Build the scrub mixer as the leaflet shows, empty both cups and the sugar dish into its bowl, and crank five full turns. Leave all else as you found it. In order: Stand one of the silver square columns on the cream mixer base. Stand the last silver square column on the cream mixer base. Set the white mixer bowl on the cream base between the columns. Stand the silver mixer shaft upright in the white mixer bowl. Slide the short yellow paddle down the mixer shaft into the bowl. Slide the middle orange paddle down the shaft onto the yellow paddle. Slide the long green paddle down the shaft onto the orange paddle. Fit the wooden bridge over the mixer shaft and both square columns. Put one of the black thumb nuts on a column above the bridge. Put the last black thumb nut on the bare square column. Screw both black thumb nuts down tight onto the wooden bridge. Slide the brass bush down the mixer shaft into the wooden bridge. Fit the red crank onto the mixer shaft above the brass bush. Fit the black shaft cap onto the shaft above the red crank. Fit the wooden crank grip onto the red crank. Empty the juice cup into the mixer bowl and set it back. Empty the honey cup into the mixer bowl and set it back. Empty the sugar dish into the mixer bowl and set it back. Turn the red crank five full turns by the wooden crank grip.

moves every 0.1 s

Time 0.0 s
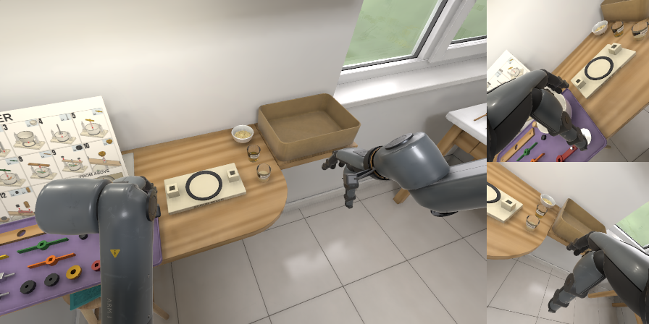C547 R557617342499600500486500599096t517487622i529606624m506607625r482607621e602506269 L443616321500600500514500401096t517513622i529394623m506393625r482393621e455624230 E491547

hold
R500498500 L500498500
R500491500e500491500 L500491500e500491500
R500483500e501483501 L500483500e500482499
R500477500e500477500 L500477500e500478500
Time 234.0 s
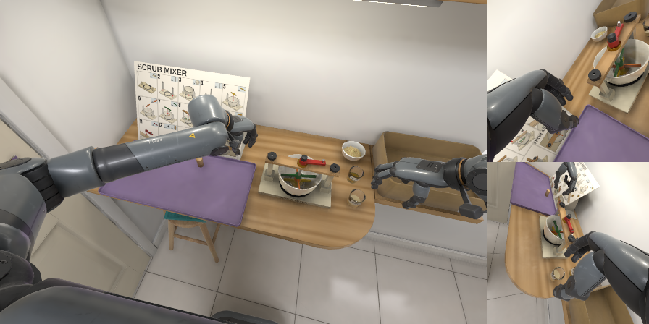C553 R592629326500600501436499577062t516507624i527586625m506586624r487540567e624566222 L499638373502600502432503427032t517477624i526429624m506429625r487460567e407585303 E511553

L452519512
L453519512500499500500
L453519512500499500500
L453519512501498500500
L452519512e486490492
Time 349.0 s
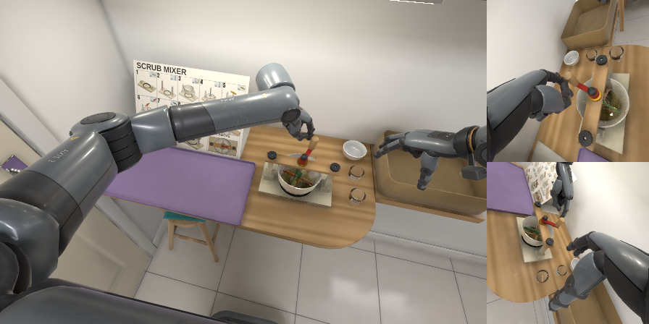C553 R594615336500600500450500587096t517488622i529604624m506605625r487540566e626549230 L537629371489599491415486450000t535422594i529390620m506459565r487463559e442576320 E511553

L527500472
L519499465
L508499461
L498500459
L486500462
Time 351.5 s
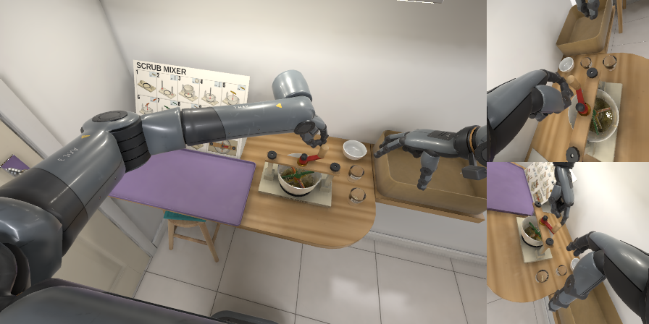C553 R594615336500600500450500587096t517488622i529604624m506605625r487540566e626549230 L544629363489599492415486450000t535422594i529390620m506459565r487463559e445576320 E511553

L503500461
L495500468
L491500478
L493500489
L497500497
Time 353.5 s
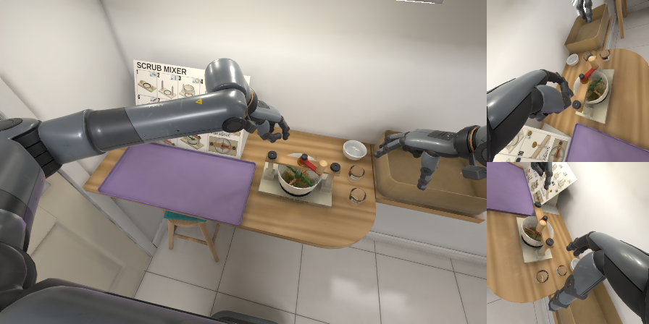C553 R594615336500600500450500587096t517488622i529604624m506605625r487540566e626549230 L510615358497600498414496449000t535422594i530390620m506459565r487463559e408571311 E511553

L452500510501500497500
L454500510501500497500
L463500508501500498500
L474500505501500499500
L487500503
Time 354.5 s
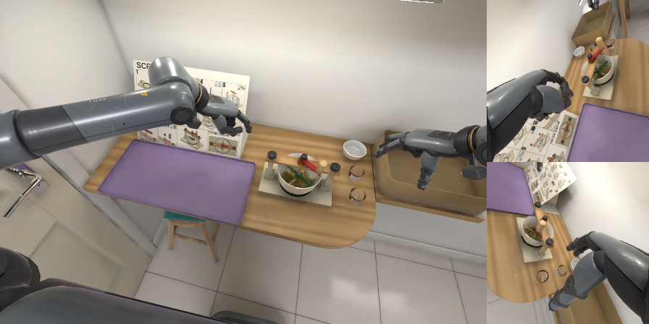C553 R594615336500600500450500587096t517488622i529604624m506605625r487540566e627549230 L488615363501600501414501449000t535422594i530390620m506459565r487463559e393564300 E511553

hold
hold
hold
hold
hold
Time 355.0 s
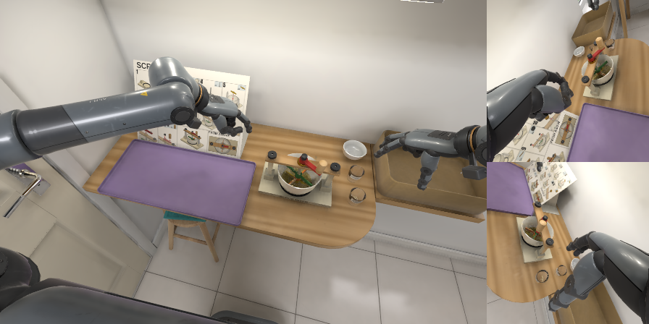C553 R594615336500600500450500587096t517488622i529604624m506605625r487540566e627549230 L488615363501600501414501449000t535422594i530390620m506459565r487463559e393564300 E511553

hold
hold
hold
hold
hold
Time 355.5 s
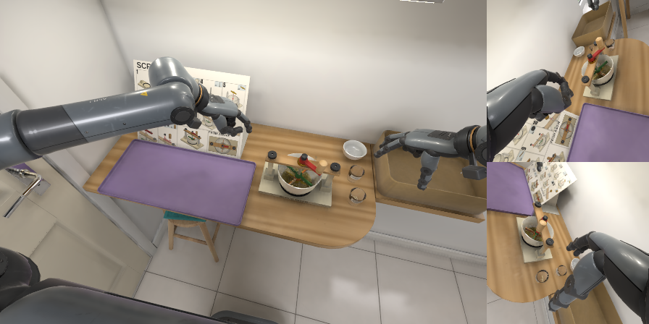C553 R594615336500600500450500587096t517488622i529604624m506605625r487540566e627549230 L488615363501600501414501449000t535422594i530390620m506459565r487463559e393564300 E511553

hold
hold
hold
hold
hold
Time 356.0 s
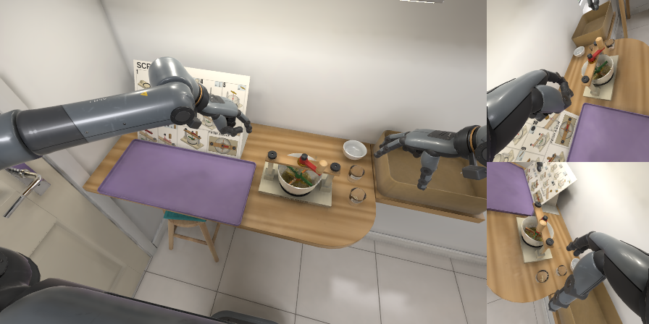C553 R594615336500600500450500587096t517488622i529604624m506605625r487540566e627549230 L488615363501600501414501449000t535422594i530390620m506459565r487463559e393564300 E511553

hold
hold
hold
hold
hold
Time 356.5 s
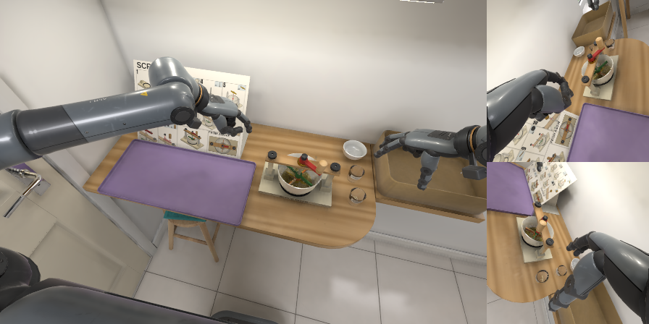C553 R594615336500600500450500587096t517488622i529604624m506605625r487540566e627549230 L488615363501600501414501449000t535422594i530390620m506459565r487463559e393564300 E511553

hold
hold
hold
hold
hold
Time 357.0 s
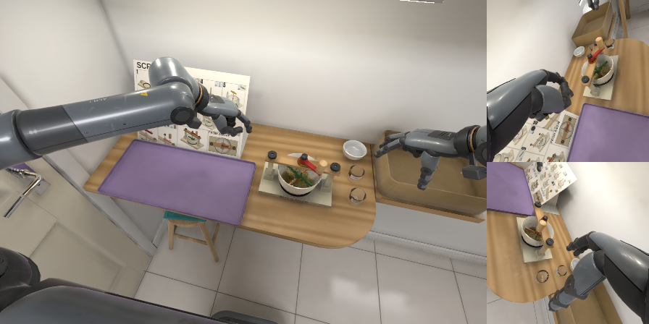C553 R594615336500600500450500587096t517488622i529604624m506605625r487540566e627549230 L488615363501600501414501449000t535422594i530390620m506459565r487463559e393564300 E511553

hold
hold
hold
hold
hold
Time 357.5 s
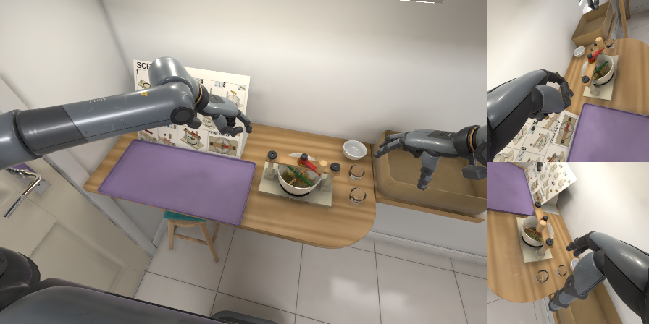C553 R594615336500600500450500587096t517488622i529604624m506605625r487540566e627549230 L488615363501600501414501449000t535422594i530390620m506459565r487463559e393564300 E511553

hold
hold
hold
hold
hold
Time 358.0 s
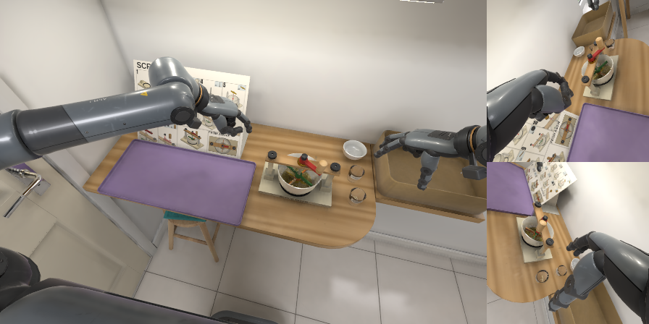C553 R594615336500600500450500587096t517488622i529604624m506605625r487540566e627549230 L488615363501600501414501449000t535422594i530390620m506459565r487463559e393564300 E511553

hold
hold
hold
hold
hold
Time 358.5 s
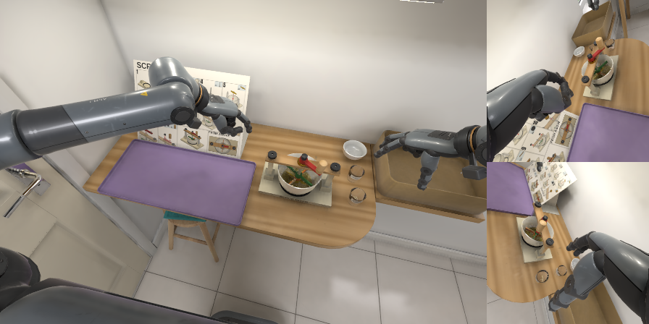C553 R594615336500600500450500587096t517488622i529604624m506605625r487540566e627549230 L488615363501600501414501449000t535422594i530390620m506459565r487463559e393564300 E511553

hold
hold
hold
hold
hold
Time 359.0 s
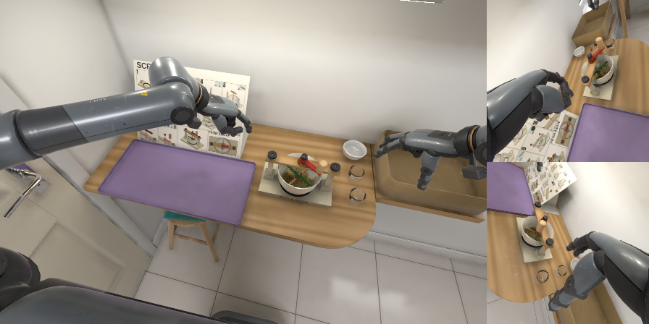C553 R594615336500600500450500587096t517488622i529604624m506605625r487540566e627549230 L488615363501600501414501449000t535422594i530390620m506459565r487463559e393564300 E511553

hold
hold
hold
hold
hold
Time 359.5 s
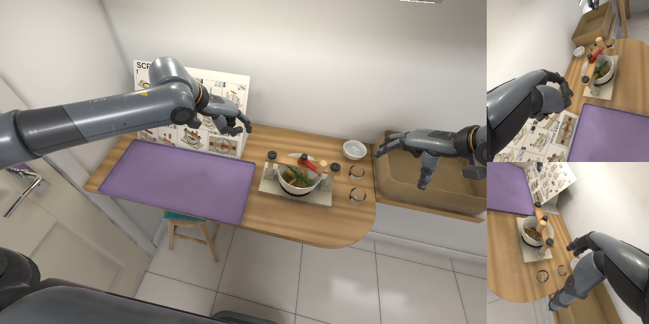C553 R594615336500600500450500587096t517488622i529604624m506605625r487540566e627549230 L488615363501600501414501449000t535422594i530390620m506459565r487463559e393564300 E511553

hold
hold
hold
hold
hold
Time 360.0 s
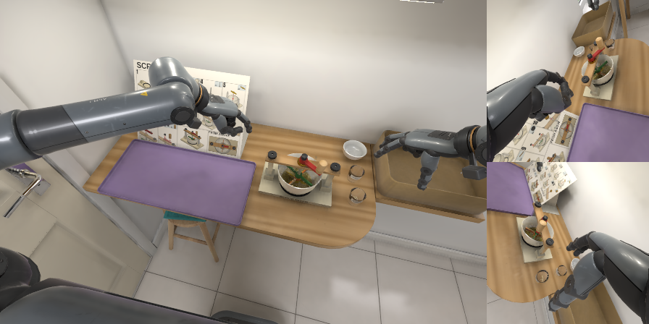C553 R594615336500600500450500587096t517488622i529604624m506605625r487540566e627549230 L488615363501600501414501449000t535422594i530390620m506459565r487463559e393564300 E511553

hold
hold
hold
hold
hold
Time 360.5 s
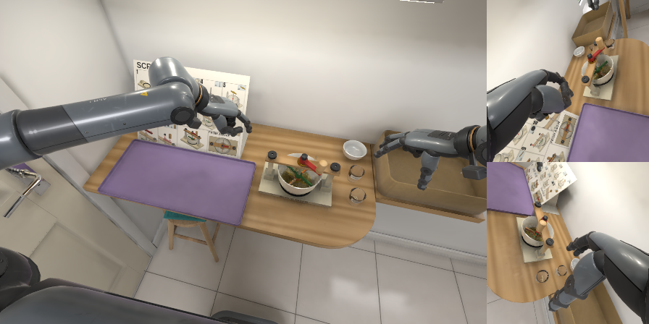C553 R594615336500600500450500587096t517488622i529604624m506605625r487540566e627549230 L488615363501600501414501449000t535422594i530390620m506459565r487463559e393564300 E511553

hold
hold
hold
hold
hold
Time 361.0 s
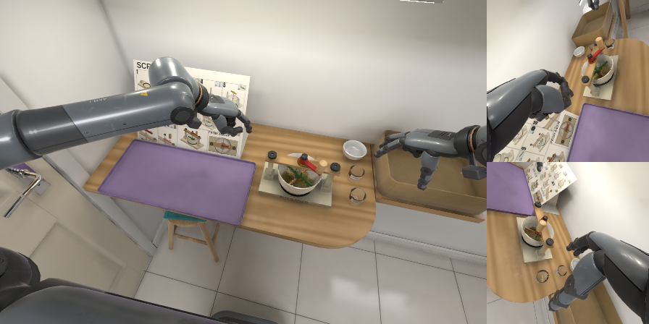C553 R594615336500600500450500587096t517488622i529604624m506605625r487540566e627549230 L488615363501600501414501449000t535422594i530390620m506459565r487463559e393564300 E511553

hold
hold
hold
hold
hold
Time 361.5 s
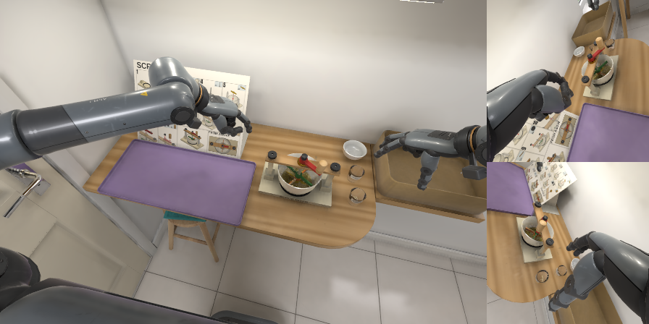C553 R594615336500600500450500587096t517488622i529604624m506605625r487540566e627549230 L488615363501600501414501449000t535422594i530390620m506459565r487463559e393564300 E511553

hold
hold
hold
hold
hold
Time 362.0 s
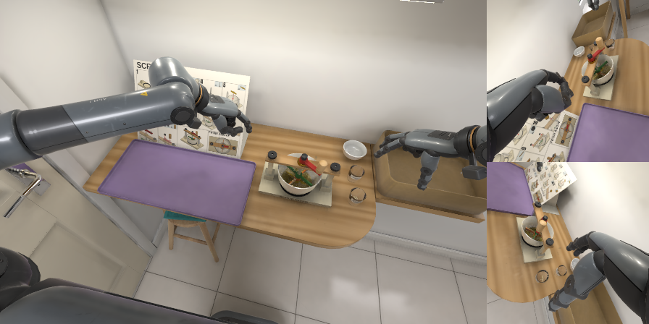C553 R594615336500600500450500587096t517488622i529604624m506605625r487540566e627549230 L488615363501600501414501449000t535422594i530390620m506459565r487463559e393564300 E511553

hold
hold
hold
hold
hold
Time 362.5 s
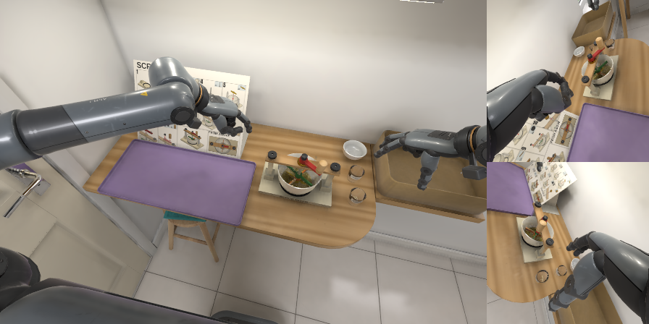C553 R594615336500600500450500587096t517488622i529604624m506605625r487540566e627549230 L488615363501600501414501449000t535422594i530390620m506459565r487463559e393564300 E511553

hold
hold
hold
hold
hold
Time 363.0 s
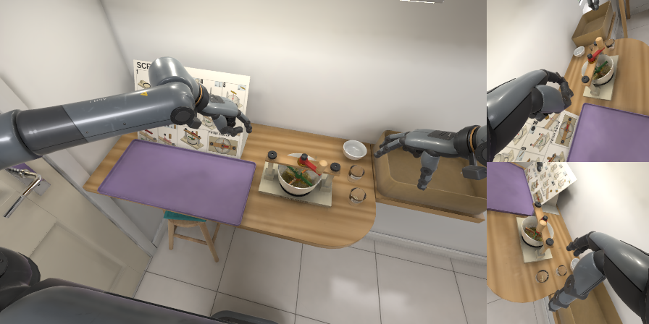C553 R594615336500600500450500587096t517488622i529604624m506605625r487540566e627549230 L488615363501600501414501449000t535422594i530390620m506459565r487463559e393564300 E511553

hold
hold
hold
hold
hold
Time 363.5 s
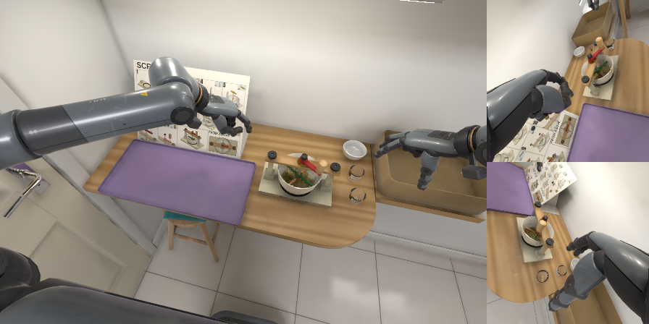C553 R594615336500600500450500587096t517488622i529604624m506605625r487540566e627549230 L488615363501600501414501449000t535422594i530390620m506459565r487463559e393564300 E511553

hold
hold
hold
hold
hold
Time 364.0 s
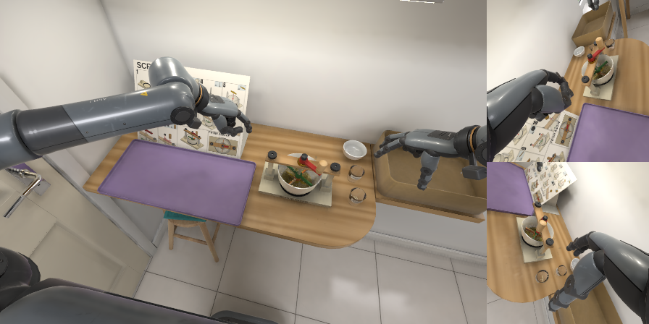C553 R594615336500600500450500587096t517488622i529604624m506605625r487540566e627549230 L488615363501600501414501449000t535422594i530390620m506459565r487463559e393564300 E511553

done
